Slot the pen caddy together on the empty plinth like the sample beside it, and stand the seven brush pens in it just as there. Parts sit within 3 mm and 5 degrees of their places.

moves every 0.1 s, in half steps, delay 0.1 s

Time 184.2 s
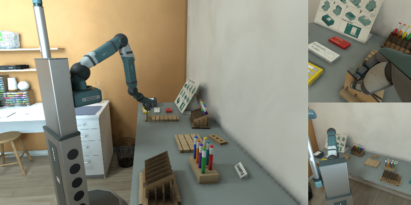C515 R480609628494589545599500513001t515538624i521555625m504553626e441477585

R502430493
R512400477500504500500t501512496
R521390460500510500500i500492497m500495498
R532402434500516500500
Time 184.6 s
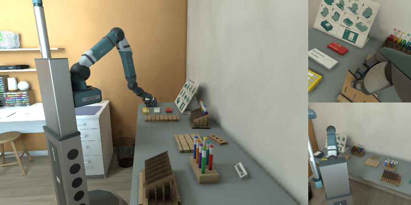C515 R482592624496589545599500510000t515539624i520554625m505553625e432461575

R539424408500522500500
R542452391498526501500
R542474378498530501500
R536490372500532500500
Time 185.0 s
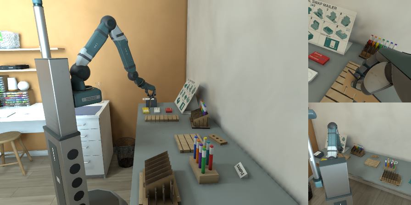C515 R490578604503589545600500493000t515539624i521554625m505553625e427452561

R528498368500532500500
R523502363498532501500
R518502362498532501500
R519502364498532501500
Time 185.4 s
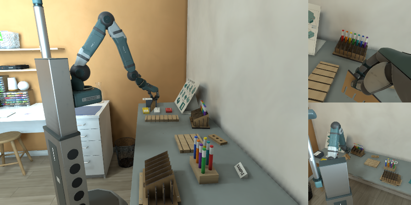C515 R496577576513589544595500470000t515539624i521554625m504553625e428450549

R520502362498534501500
R522502361498534501500
R524502361498532501500
R526502362498532501500
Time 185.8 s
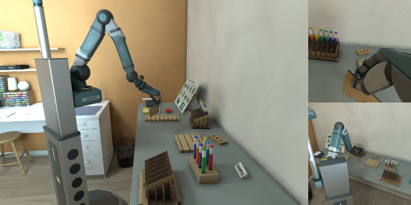C515 R501577548523589539585501447000t515539624i521554625m504553625e429450539

R527502364498532501500
R529502363498530501500
R529502363498528501500
R528502361497528499500
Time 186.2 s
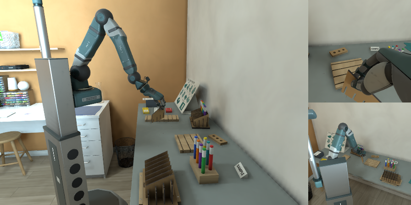C515 R507577519531589533571501430000t515539624i521554625m504553625e431452528

R529502363497526499500
R526502362498524501500
R526502362498524501500
R522502361500522500500
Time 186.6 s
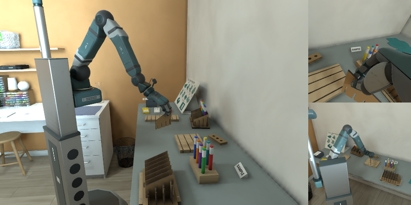C515 R514577491536590526557501418000t515539624i521554625m504553625e433457517

R516502361498522501500
R509502361498520501500
R504502363498520501500
R495502363499520498500
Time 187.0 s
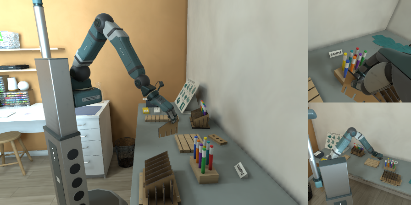C515 R517577462539590520543502410000t515539624i521554625m504553625e435464506

R489502363499520498500
R483502363500520500500
R477502365500520500500
R471502367498518501500
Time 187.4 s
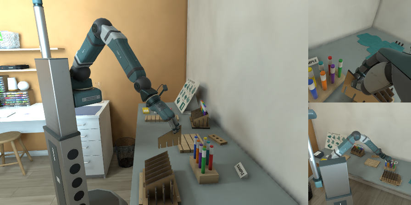C515 R516577433542590514529502404000t515539624i521554625m504553625e434471494

R466502368498518501500
R460506372497518499500t502511496m500494497
R457516381497518499500
R465534414500512500500
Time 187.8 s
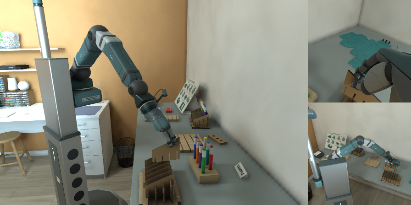C515 R508578405543590508516501401000t516539624i521554625m504553625e432482483

R478548450500506500500
R491534478
R496512493
hold
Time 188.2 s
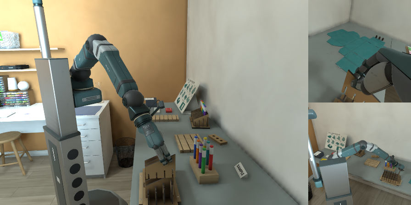C515 R505585396543590506511502401000t516539624i521554625m504552625e432488478

hold
R497500499500500500500
hold
hold
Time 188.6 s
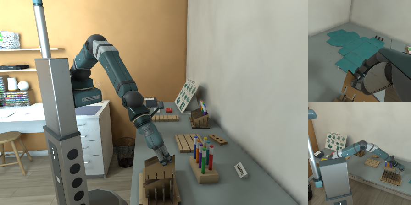C515 R504585395543590506511501401000t516539624i521554625m504552625e432488478

R497500499
hold
hold
hold
R500508500490494501500
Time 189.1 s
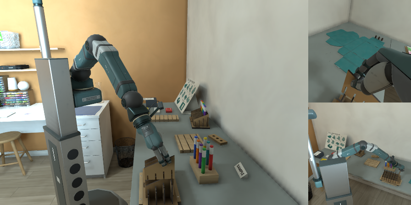C515 R504585395543590506511501401000t516539624i521554625m504552625e432488478

R500520500482488501500
R501536502485492500500
R501546502
R500550500
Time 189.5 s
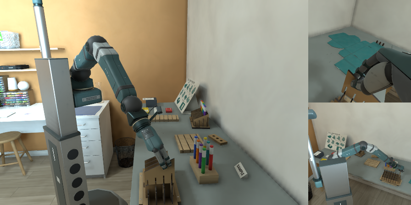C515 R504591395543590500517492402000t516539624i521554625m504552625e433492477

R500550500500500500500
R500550500
R500548500
R500544500
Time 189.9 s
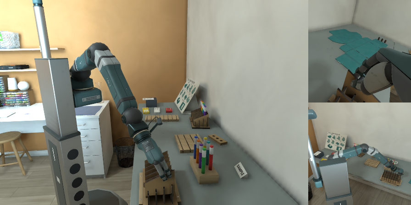C515 R504602395543590500517492402000t516539624i521554625m504552625e434500475

R498538501
R498520501
hold
hold
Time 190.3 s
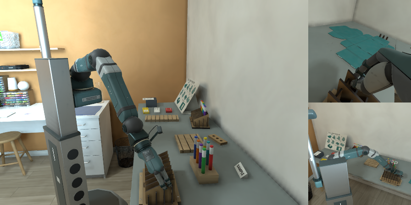C515 R504608395543590500517492402000t516539624i521554625m504552625e435504474

hold
hold
R501500502
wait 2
Rt500508497i499495498m500496498
R501498502t500503499i500498499m500499499
Rt500499500i500501500m500501500
R500498500t500497500i500503500m500503500
R500498500i500502500
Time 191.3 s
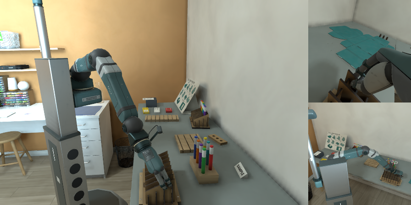C515 R504608395543590500517492402001t516538624i521556625m504554625e435504474

hold
Rm500503500
R500484500m500503500
R500462500
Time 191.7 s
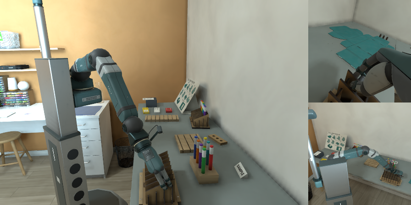C515 R504608395543590500517492402005t516536624i521557625m504557625e435503474

R500454500i500501500
R500460500t500499501
R500474500
hold
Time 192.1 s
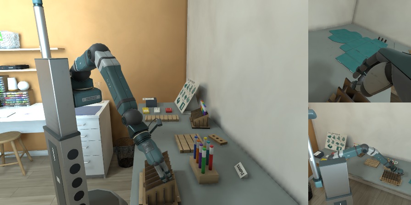C515 R504599395543590500517492402007t516536624i521558625m504558625e434496476

hold
hold
Rt500497501i500504502m500501501
Rt499486502i501518503m500511502
Rt499469502i502532503m501522504
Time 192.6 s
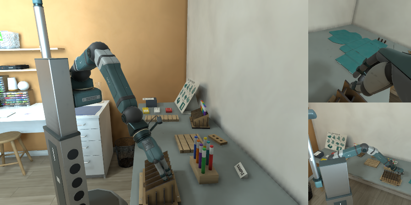C515 R504598395543590500517492402016t515531625i521564627m504561626e434496476

Rt500463500i502534500m502534502
Rt501467497i502530496m502533499
Rt501480496
Rt500490497m501515496
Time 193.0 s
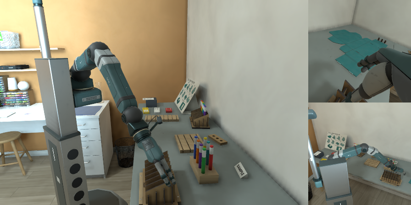C515 R504598395543590500517492402093t515492624i524602626m506599627e434496476

Rm501508498
R500498500t500502501i500498501m500501499
R506474505501498502500t500515501i500488501m500488500
R512438511499494504500t500516501m500488500
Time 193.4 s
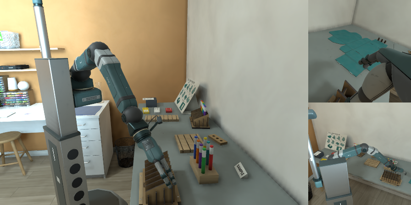C515 R505596395542591501517493402092t515493624i524600626m506602626e434495476

R536428535497482509500i500490499m500489500
R568440565495468518500t500509499i500492499m500488500
R589464585493458523500t500511500i500490500m500488500
R595484596491454526500t500512500i500488500m500488500
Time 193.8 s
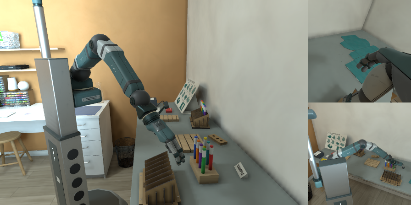C515 R517584408530595504539492408061t515509624i524586625m506586626e437487484

R593496603491452526500t500511500i500488500m500488500
R590498608489450524500t500510500i500488500m500488500
R582500611488452523500t500509500i500488500m500488500
R575500609489454520500t500509500i500494500m500494500
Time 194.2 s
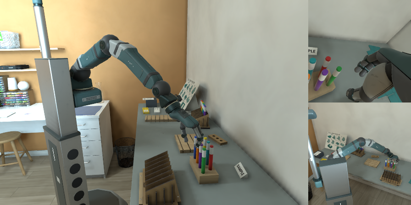C515 R535583430510599504571496429034t515522624i524571626m506571626e446488493

R558498587490462516500t500503500i500495500m500494500
R540498563493472513500t500503500
R522500537498486507500i500497499m500498499
Rt500501500i500499500m500499500
